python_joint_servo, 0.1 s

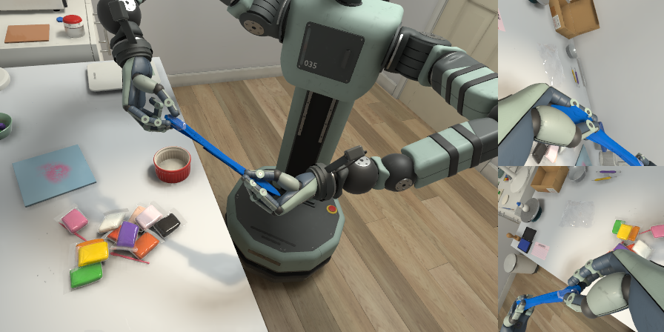R joints 144 45 30 94 8 -34 51, 582 -169 281, 7 97 -25, 67 -23 -71, 9, tips 13 29 104, 20 49 105, 5 51 106, -8 35 51. L joints 100 38 60 100 -20 12 40, 602 -12 234, 17 -94 29, -86 1 51, 0, tips 18 -33 104, 21 -41 105, 4 -31 101, -9 -36 47. Torso joints 611. Camera 950 95 623, -68 -21 -70, -40 91 11
right.servo_j([2.512, 0.780, 0.524, 1.640, 0.145, -0.586, 0.896])
right.gripper.move(0.009)
right.move_thumb(0.013, 0.029, 0.104)
right.move_index(0.020, 0.049, 0.105)
right.move_middle(0.005, 0.051, 0.106)
right.move_ring(-0.008, 0.035, 0.051)
left.servo_j([1.742, 0.656, 1.048, 1.748, -0.350, 0.205, 0.695])
left.gripper.move(0.000)
left.move_thumb(0.018, -0.033, 0.104)
left.move_index(0.021, -0.041, 0.105)
left.move_middle(0.004, -0.031, 0.101)
left.move_ring(-0.009, -0.036, 0.047)
torso.move(0.611)

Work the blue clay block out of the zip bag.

right.servo_j([2.524, 0.790, 0.512, 1.630, 0.148, -0.608, 0.885])
right.gripper.move(0.003)
right.move_thumb(0.013, 0.032, 0.103)
right.move_index(0.019, 0.048, 0.105)
right.move_middle(0.005, 0.048, 0.104)
right.move_ring(-0.008, 0.034, 0.051)
left.servo_j([1.741, 0.662, 1.046, 1.747, -0.352, 0.202, 0.694])
left.gripper.move(0.001)
left.move_thumb(0.018, -0.066, 0.084)
left.move_index(0.013, -0.022, 0.096)
left.move_middle(0.003, -0.023, 0.094)
